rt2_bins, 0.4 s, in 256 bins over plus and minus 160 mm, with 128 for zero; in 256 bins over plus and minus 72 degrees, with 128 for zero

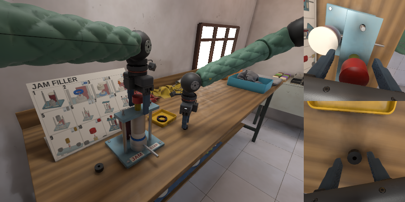R 688 -240 36, 0 0 -100, 40 -92 0, 50. L 726 18 194, 0 0 -100, -100 0 0, 75. Base. Camera 330 309 443, 68 -61 -42, -66 -75 2

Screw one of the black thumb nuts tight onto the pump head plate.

0 127 128 116 128 128 128 140 125 166 144 128 128 133 140 128 128 128
